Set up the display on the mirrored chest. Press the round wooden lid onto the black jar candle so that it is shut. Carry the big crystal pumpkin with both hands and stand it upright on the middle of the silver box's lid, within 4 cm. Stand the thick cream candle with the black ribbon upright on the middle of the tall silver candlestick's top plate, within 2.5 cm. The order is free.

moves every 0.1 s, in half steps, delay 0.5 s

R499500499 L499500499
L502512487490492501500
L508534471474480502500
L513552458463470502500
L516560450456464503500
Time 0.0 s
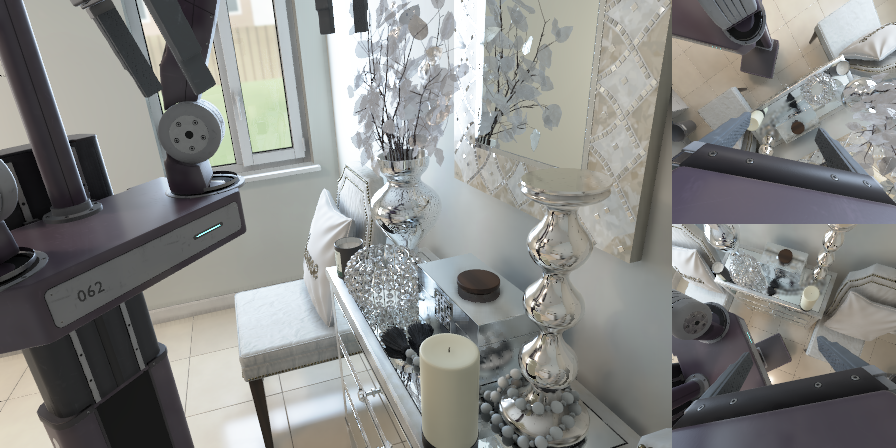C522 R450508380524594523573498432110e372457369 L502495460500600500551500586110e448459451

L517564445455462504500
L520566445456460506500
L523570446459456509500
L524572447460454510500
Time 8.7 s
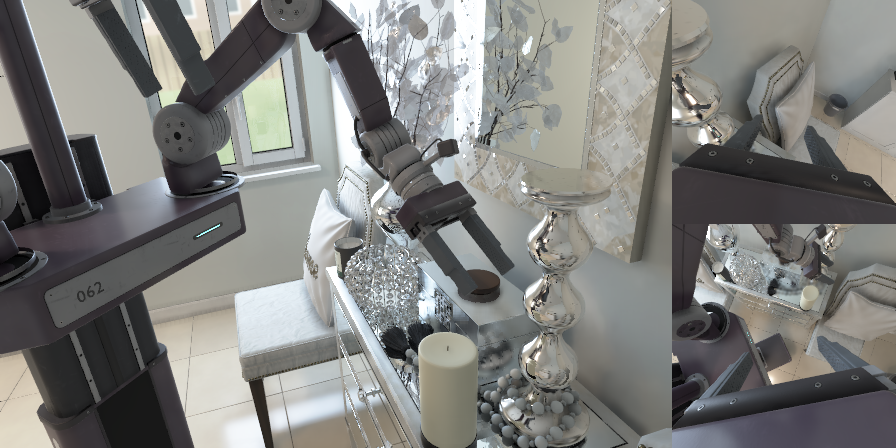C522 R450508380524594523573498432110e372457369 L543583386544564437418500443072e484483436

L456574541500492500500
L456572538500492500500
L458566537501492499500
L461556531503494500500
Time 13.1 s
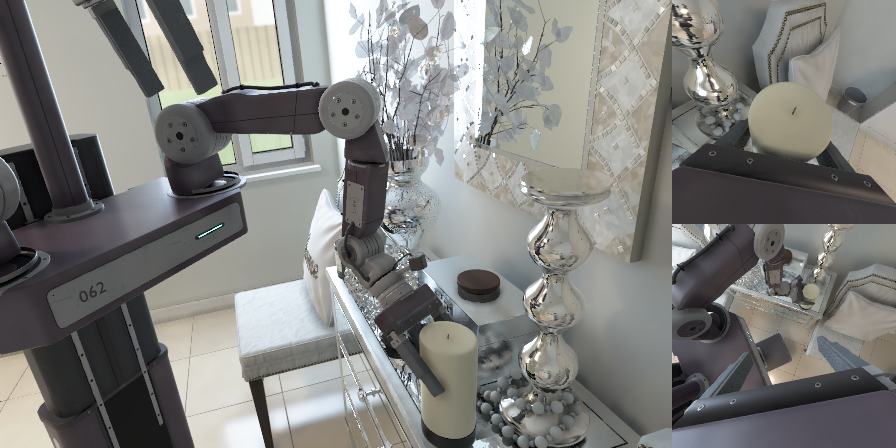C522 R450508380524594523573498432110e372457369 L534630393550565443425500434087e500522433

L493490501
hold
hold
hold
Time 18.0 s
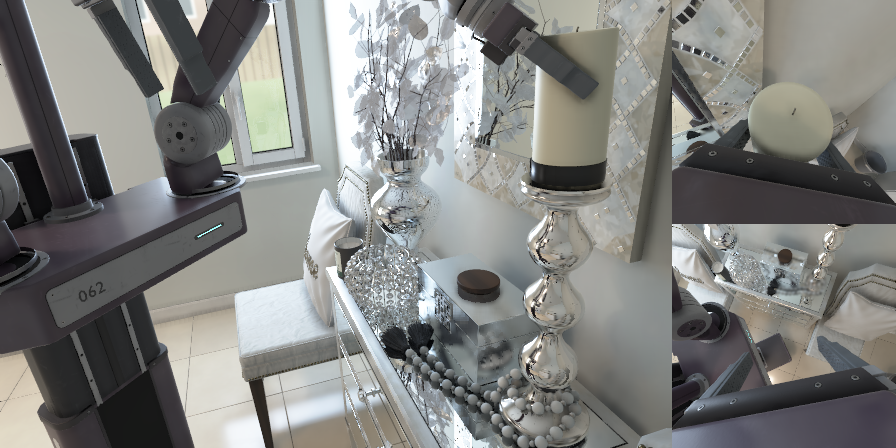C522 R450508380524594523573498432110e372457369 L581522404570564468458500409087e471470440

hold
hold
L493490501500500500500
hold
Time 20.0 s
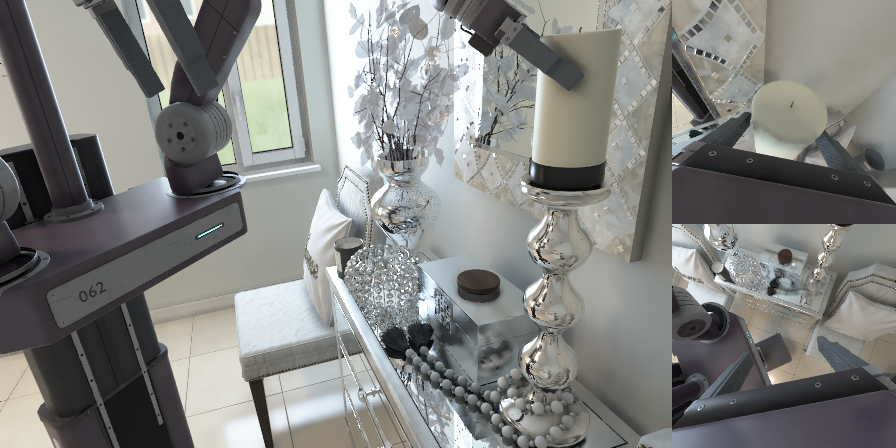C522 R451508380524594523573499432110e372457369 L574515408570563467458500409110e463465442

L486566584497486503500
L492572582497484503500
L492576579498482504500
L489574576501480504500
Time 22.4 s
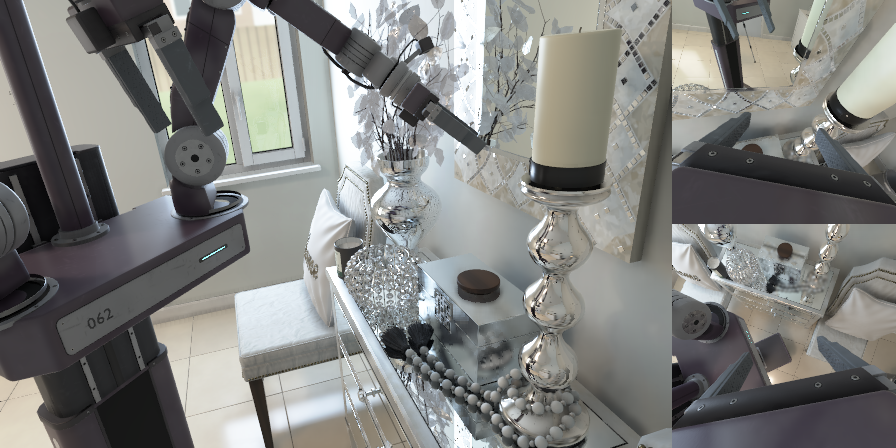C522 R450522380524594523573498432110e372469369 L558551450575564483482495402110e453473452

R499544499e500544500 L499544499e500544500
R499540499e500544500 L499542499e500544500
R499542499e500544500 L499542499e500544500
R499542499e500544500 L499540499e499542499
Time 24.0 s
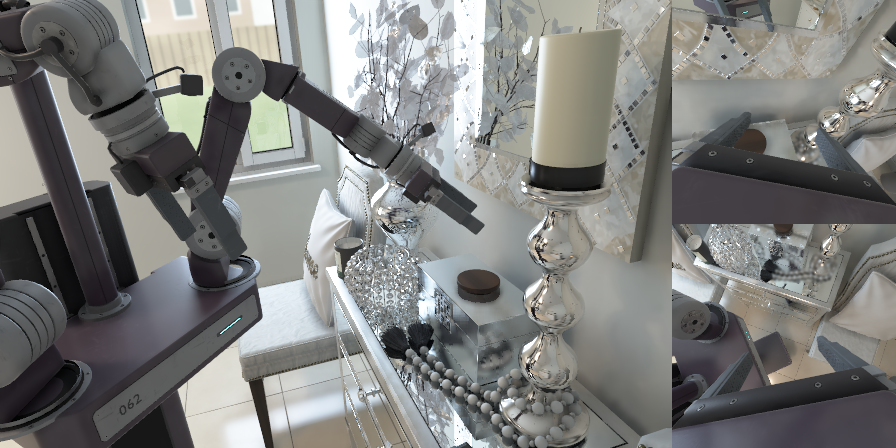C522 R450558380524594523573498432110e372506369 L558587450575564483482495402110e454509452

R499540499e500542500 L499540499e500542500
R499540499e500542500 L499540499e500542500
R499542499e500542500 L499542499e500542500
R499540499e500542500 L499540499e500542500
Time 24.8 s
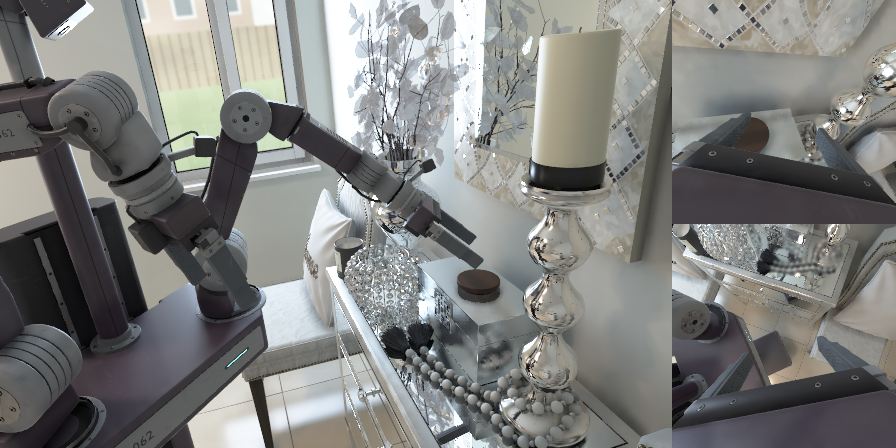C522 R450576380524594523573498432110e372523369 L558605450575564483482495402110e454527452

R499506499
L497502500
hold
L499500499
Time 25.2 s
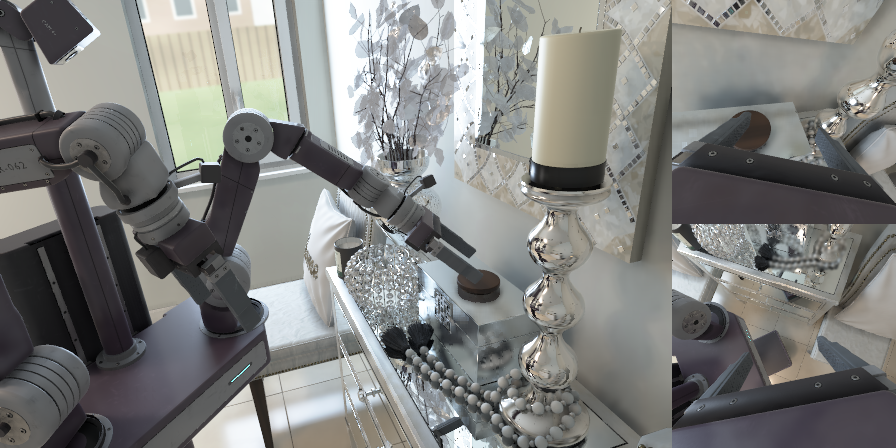C522 R450583380524594523573498432110e372532369 L558612449575564483482495402110e453535452

hold
hold
L505498528503496500500
L508498558506492500500
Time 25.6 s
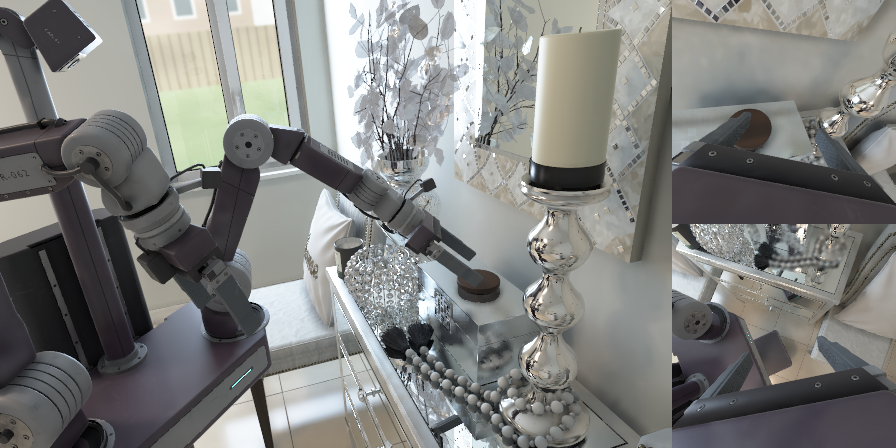C522 R450583380524594523573498432110e372533369 L557612450575564483482495402110e453536452

L510500575506490500500
L510498570507492499500
L507498543504494499500
L502498514
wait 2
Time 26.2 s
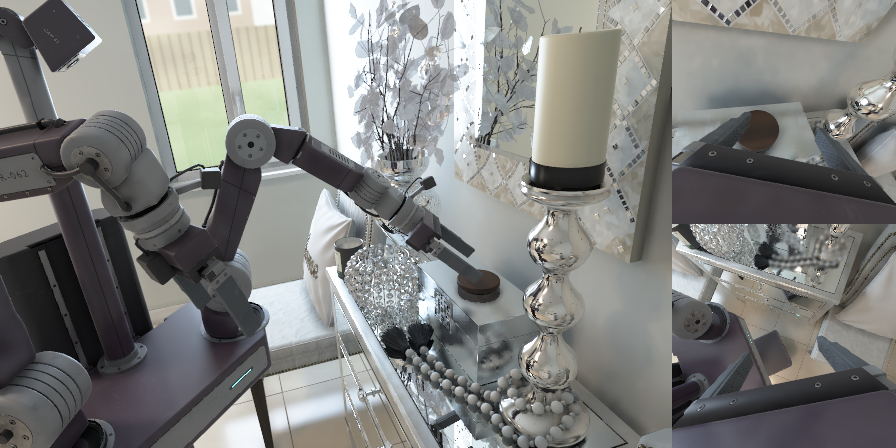C522 R450584380524594523573498432110e372533369 L559612457575565487485497401110e454537455

L499498499
hold
hold
hold
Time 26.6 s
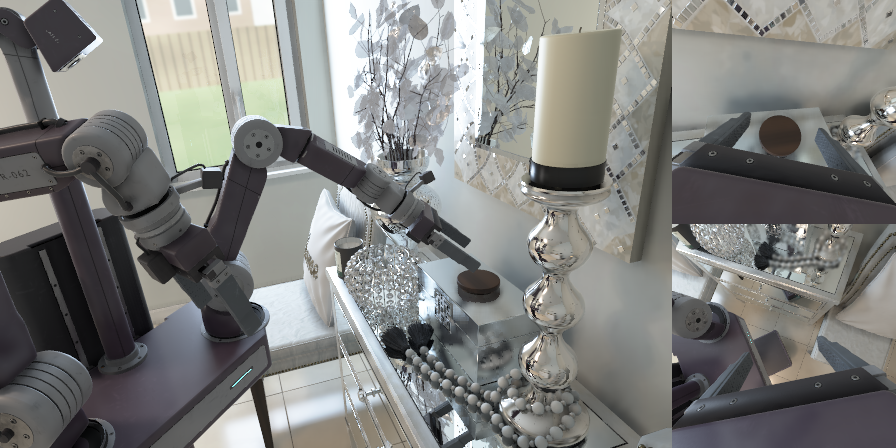C522 R450584380524594523573498432110e372533369 L560612465576565491488499401110e455537456

hold
hold
L500498497
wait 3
L507520496
L516542493
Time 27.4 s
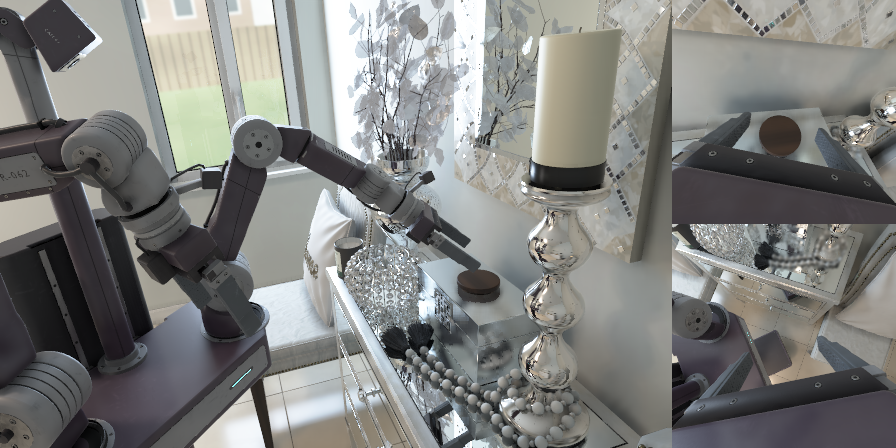C522 R450584380524594523573498432110e372533369 L560612465576565491489499401110e455537456

L521558494
L521558496501502499500
L519548496
L514536498501500499500
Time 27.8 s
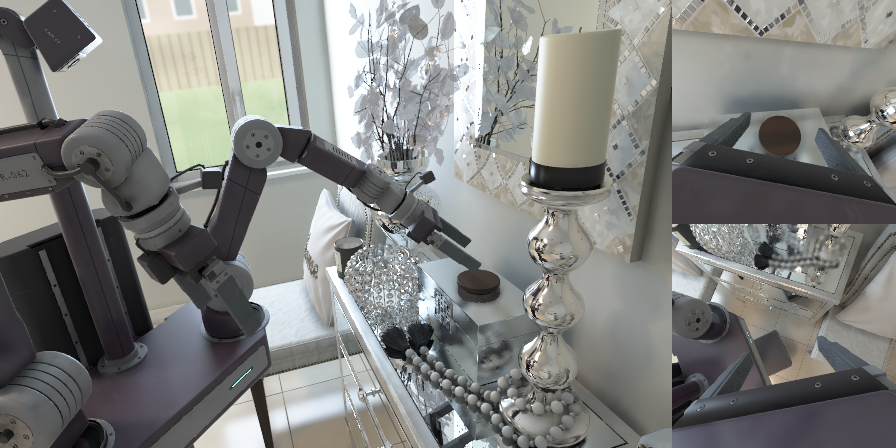C522 R450584380524594523573498432110e372533369 L561614465576564491489499401110e456538456

L507518499
hold
hold
hold
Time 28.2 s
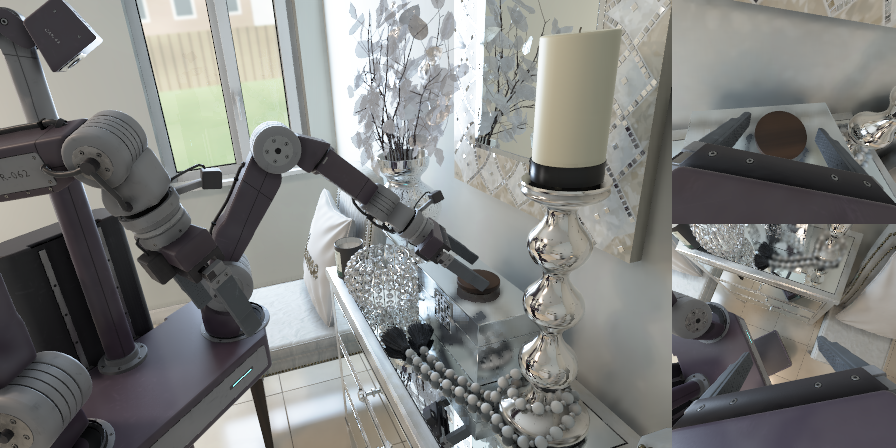C522 R450584380524594523573498432110e372533369 L566626464576564490488500401110e465542458

hold
L499498499500500500462
hold
hold
hold
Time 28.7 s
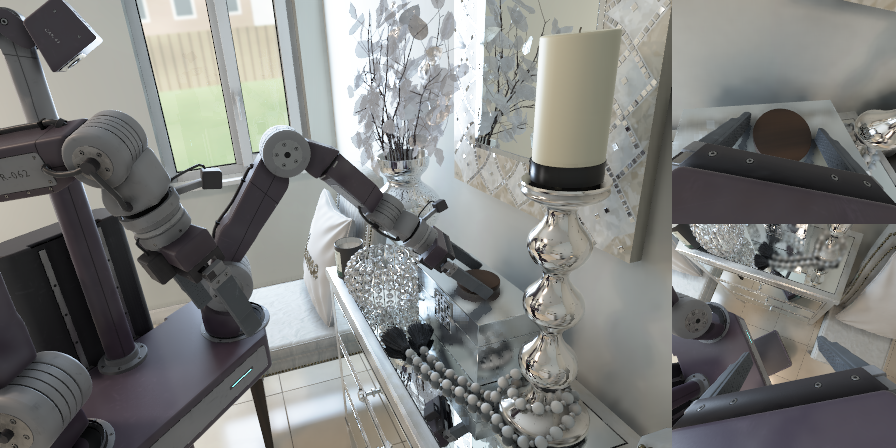C522 R450584380524594523573498432110e372533369 L567628464576564491488500401110e467543458

hold
hold
L497472500
L491446505
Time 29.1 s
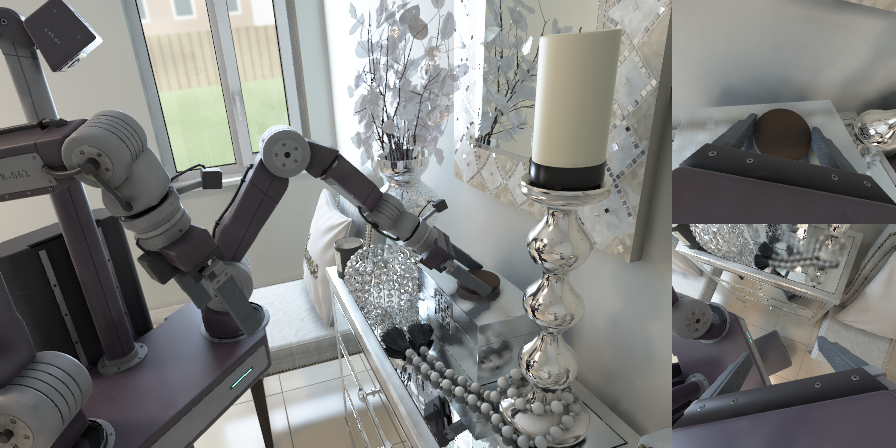C522 R450584380524594523573498432110e372533369 L567628464576564491488500401090e467543458

L471440533500492500500
L448452562499484501500
L432472583497478500500
L426492591499476501500
L423506591499474501500
L425510589500472503500
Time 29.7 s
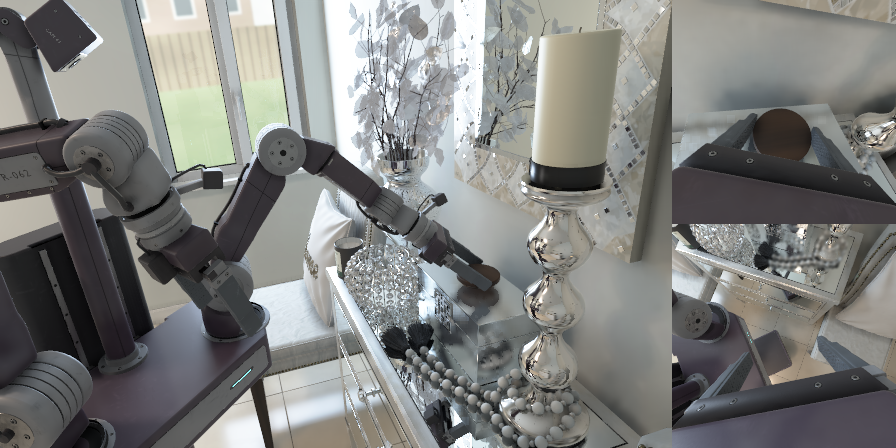C522 R450584380524594523573498432110e372533369 L566621465576564491489500401090e462540458

L422514589501470501500
L421516588501468501500
L419516586501468501500
L418518585501468501500
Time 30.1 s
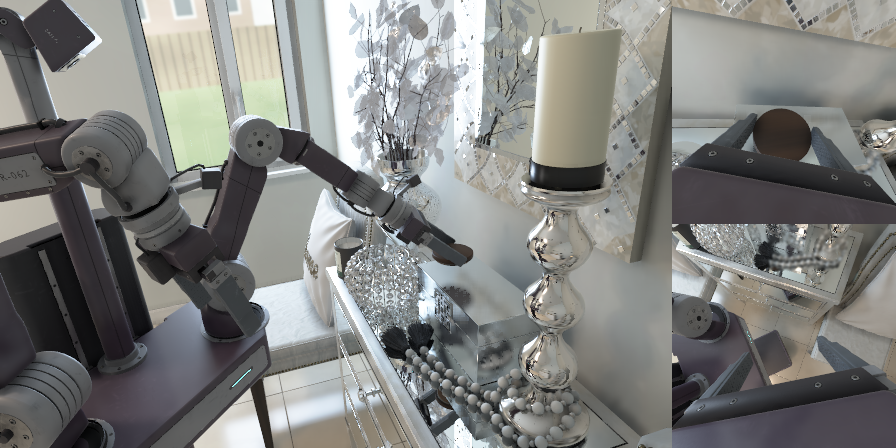C522 R450584380524594523573498432110e372533369 L552617483577564502504498400090e451536459

L419516584503468500500
L422516578504470502500
L433514569503474503500
L444510555501478501500
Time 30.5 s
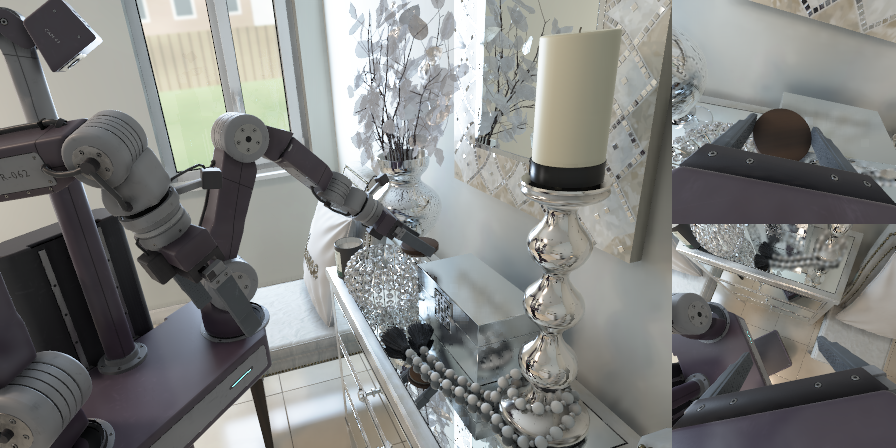C522 R450584380524594523573498432110e372533369 L536619501574565518525498403090e445535460

L466506531501486501500
L485502511
hold
hold
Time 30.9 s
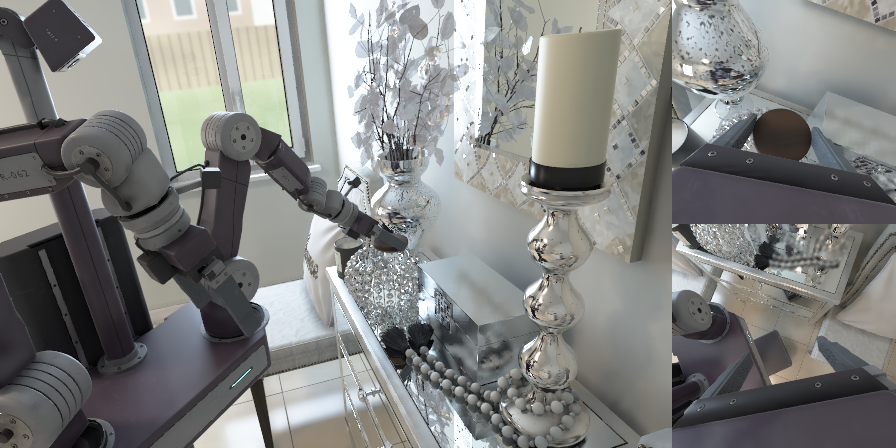C522 R450584380524594523573498432110e372533369 L520623518569564533544499410090e442534462

hold
L489502521501494499500
L476506544501488499500
L462510568500482500500
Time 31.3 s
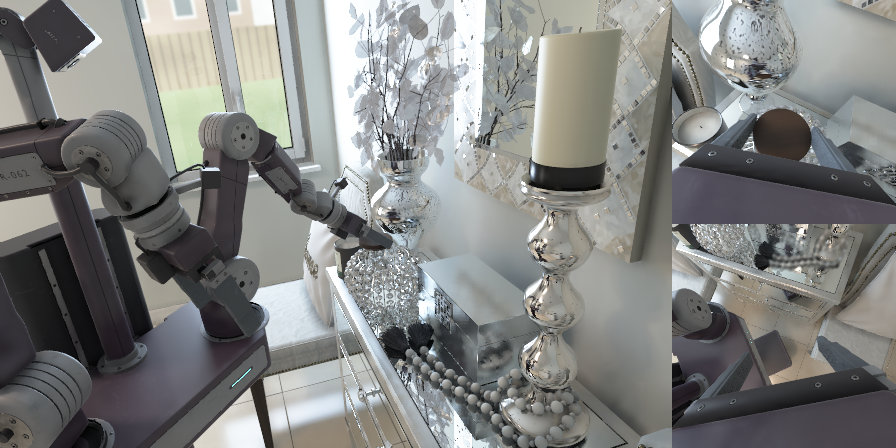C522 R450584380524594523573498432110e372533369 L514624524566565539551500414090e441535463

L455510581500478500500
L450512588501476501500
L450510590503474500500
L450510588503476500500
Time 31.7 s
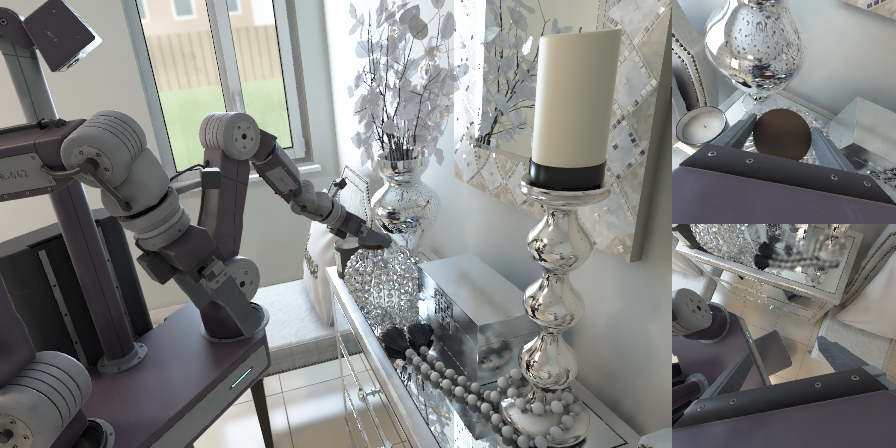C522 R450584380524594523573498432110e372533369 L512625528564564542554500416090e442535465

L454510579501480501500
L464518564
L473526547
L484528526501498499500
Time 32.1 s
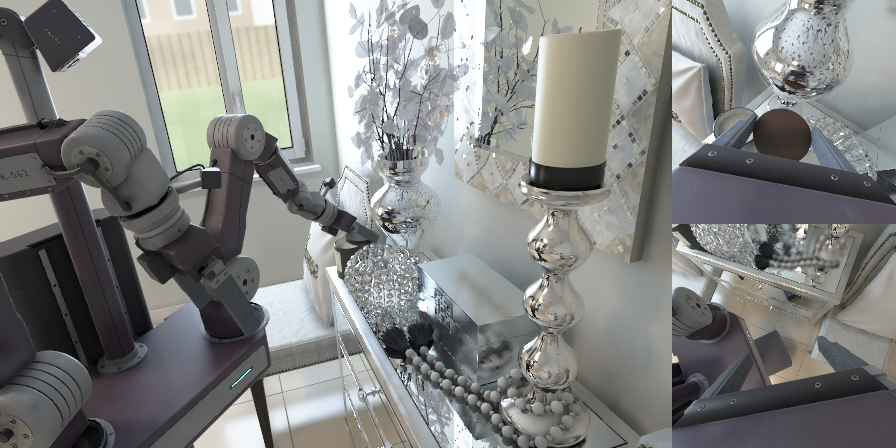C522 R450584380524594523573498432110e372533369 L503628546557564551567500426090e443538473

L493524510
L497514500
L500504497
hold
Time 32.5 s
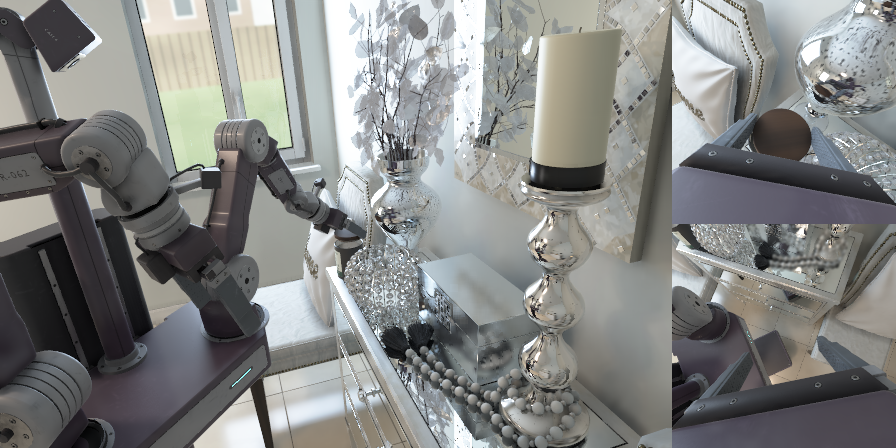C522 R450584380524594523573498432110e372533369 L495633560552565556573500432090e443542482

hold
hold
hold
hold
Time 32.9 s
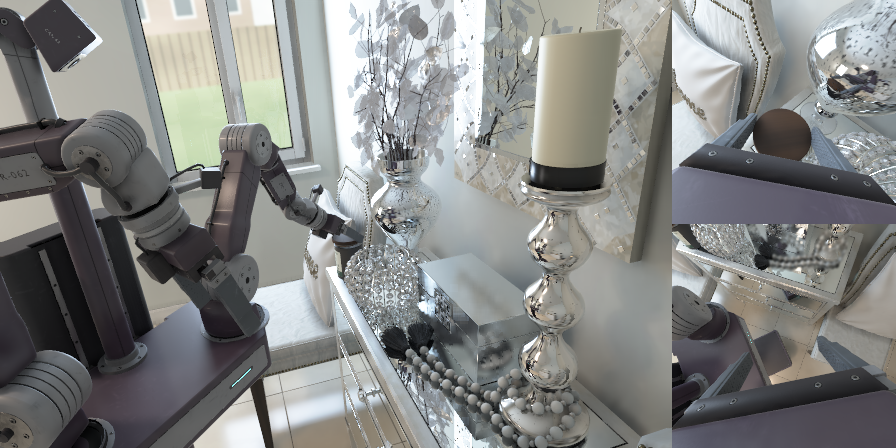C522 R450584380524594523573498432110e372533369 L494637562552564557574500432090e444544485

L502498496
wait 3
L500502497
L499506499
L499508499
L500506500
L499506499
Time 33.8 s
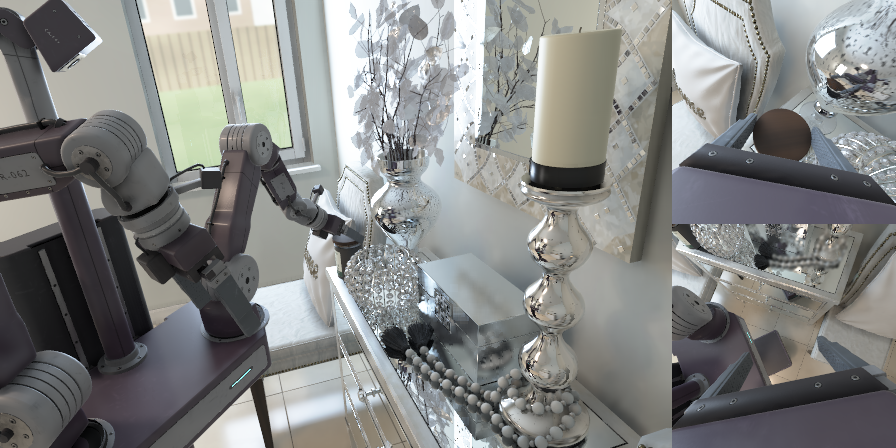C522 R450584380524594523573498432110e372533369 L494637562552564557573500432090e444544485

L499506499499502501500
hold
hold
hold
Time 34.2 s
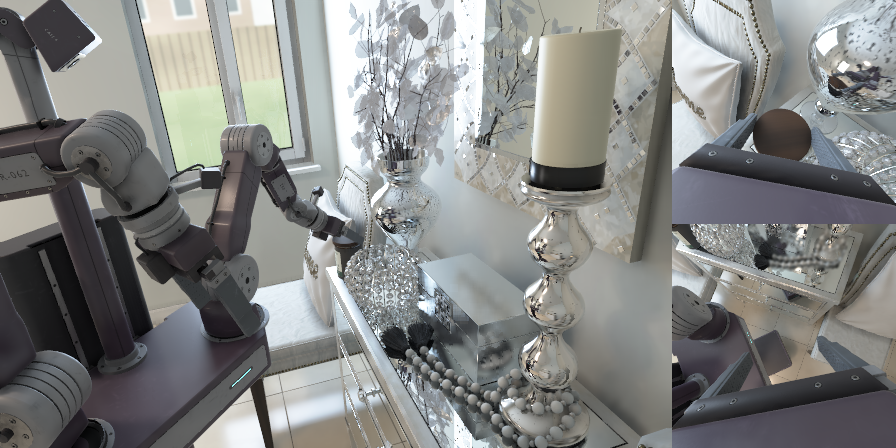C522 R450583380524594523573498432110e372533369 L494638562552564557573500432090e444544486

hold
L500506500
L499506499
hold
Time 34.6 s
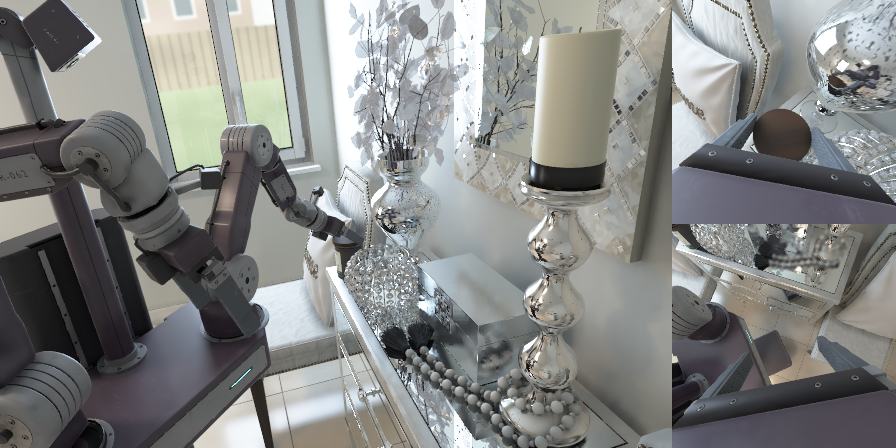C522 R450584380524594523573498432110e372533369 L494638562552564556573501431090e444545486

L497508500
L499506501
L501506501
L501506499
hold
L500506497
L500506494
hold
L499508496
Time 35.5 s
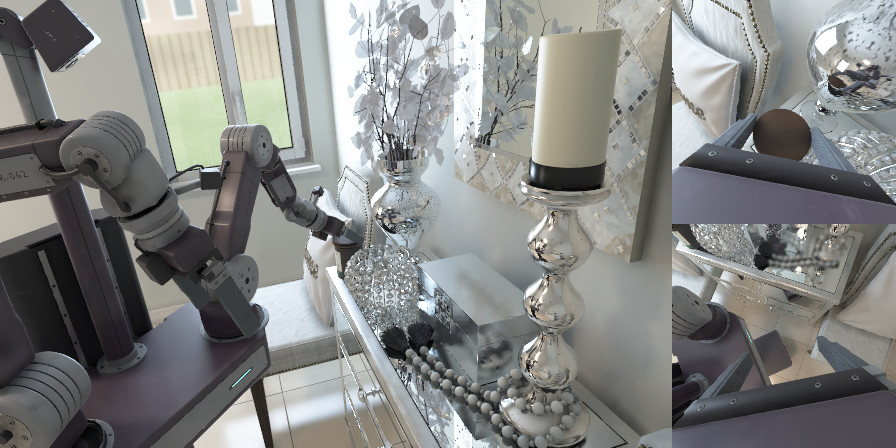C522 R450584380524594523573498432110e372533369 L494638562552564556573501432090e444545486

L496506496
hold
hold
hold
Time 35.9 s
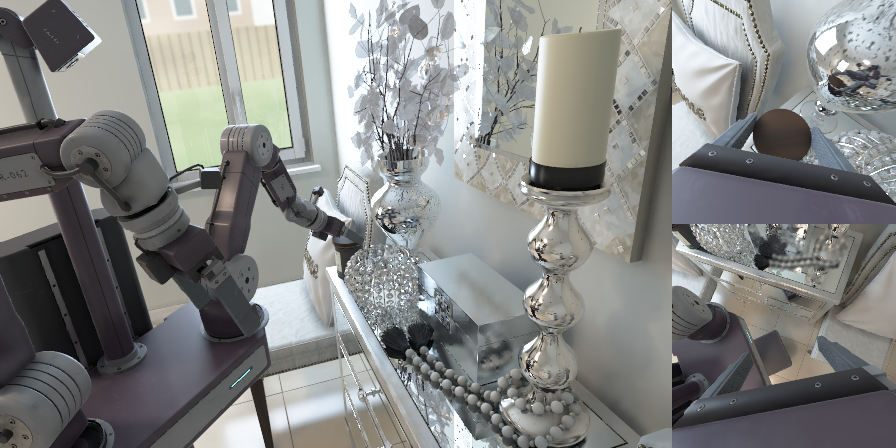C522 R450583380524594523573498432110e372533369 L494638562552564556573501431090e444544486

L496506498
hold
L497506500
L500506500
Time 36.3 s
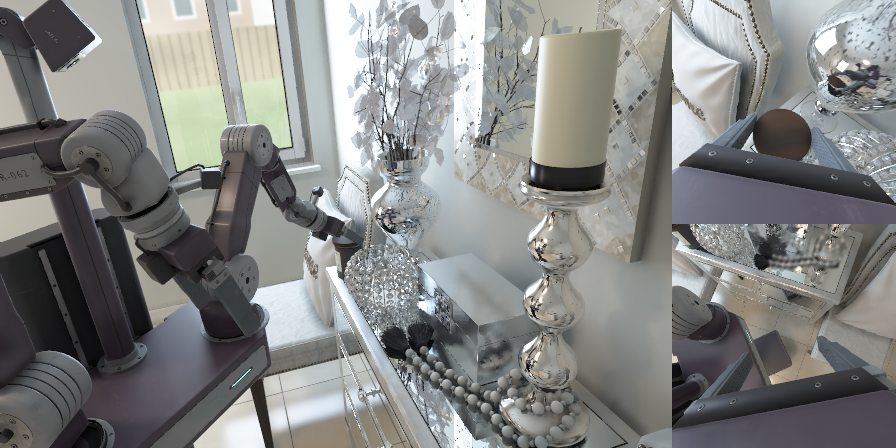C522 R450584380524594523573498432110e372533369 L494638562553564556573501431090e444544486

hold
L501506501
L503506500
L504508499
L506506497
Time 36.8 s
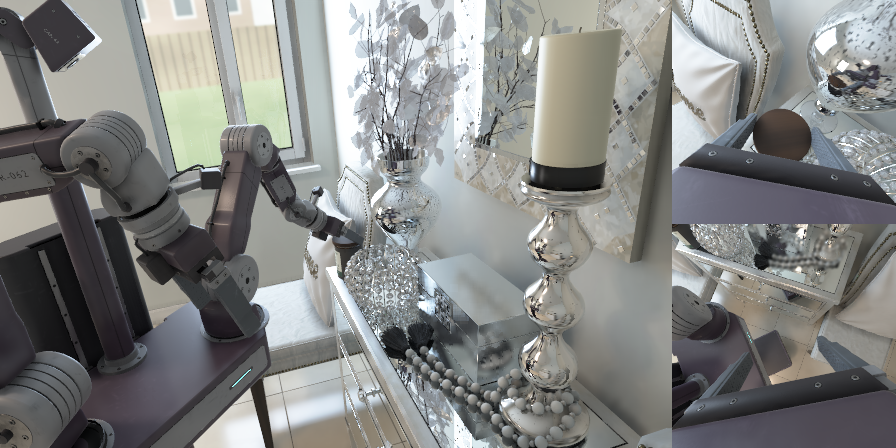C522 R450584380524594523573498432110e372533369 L494638562552564556573501431090e444545486

L507506496499500499500
L507508493
hold
L501502499
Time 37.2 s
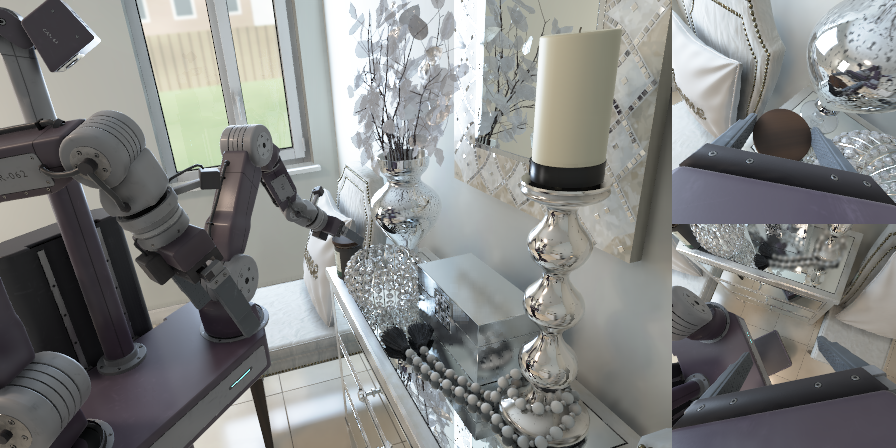C522 R450584380524594523573498432110e372533369 L494638562552564557573501432090e445545486

L499500499
L499502499500498500500
L499504499
L500508497
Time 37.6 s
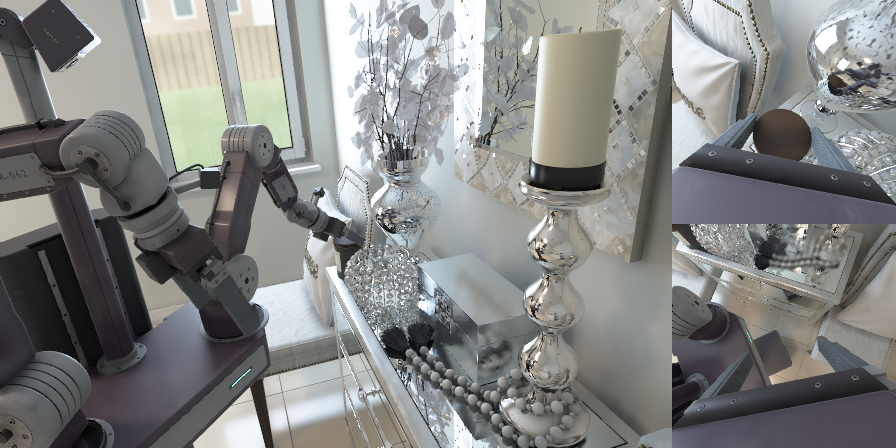C522 R450584380524594523573498432110e372533369 L495639562552564556573500432090e445545487

L500510497497500500500
L500512497497500500500
L501514499499500499500
L501516499
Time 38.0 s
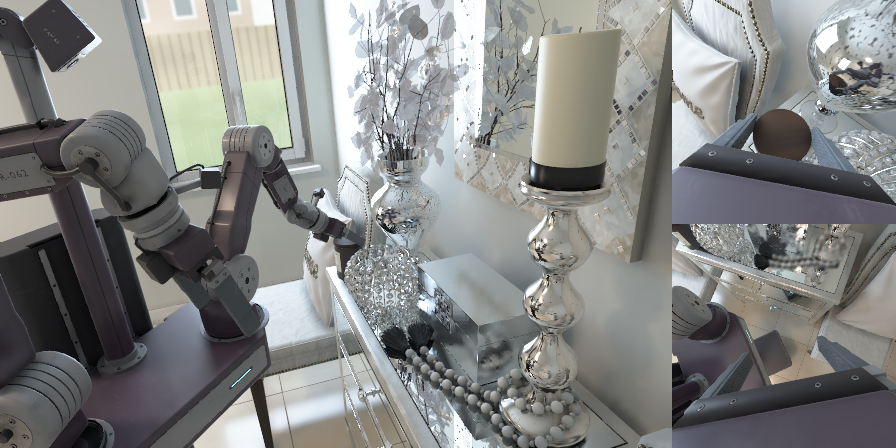C522 R450583380524594523573498432110e372533369 L495639562552564557573500432090e445545487

hold
L501516499497500500500
L500518500
L500520500497500500500
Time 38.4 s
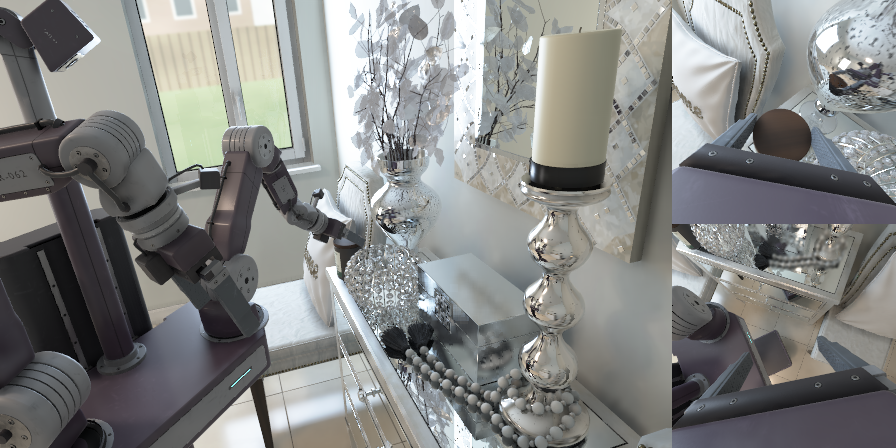C522 R450584380524594523573498432110e372533369 L495639562553563557573499432090e445546488

hold
L501502501499500501500
L501502501499500501500
hold
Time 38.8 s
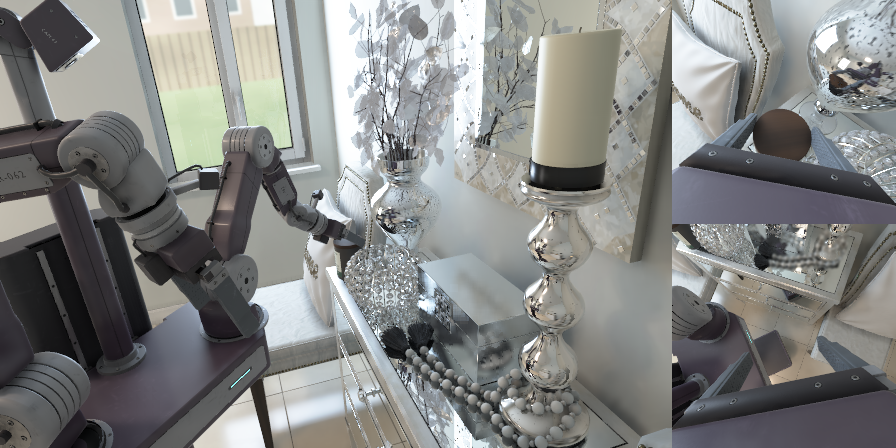C522 R450584380524594523573498432110e372533369 L495639562554562558573499432090e445546488

hold
hold
L500500500500500500500
hold
